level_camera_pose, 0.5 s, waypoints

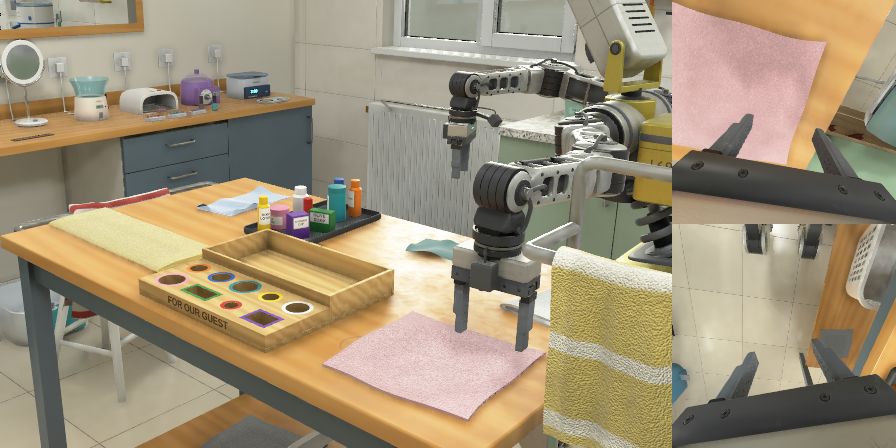R 311 470 1897, 0 100 -1, -38 -1 -93, 75. L 221 480 1000, 0 100 0, 79 0 -61, 82. Base. Camera 553, 0 31 95, 100 -1 0
R578618724500600499462499407075 L555620500500600500579500439082 B500500500

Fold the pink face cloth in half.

L555634500500600500579500439082
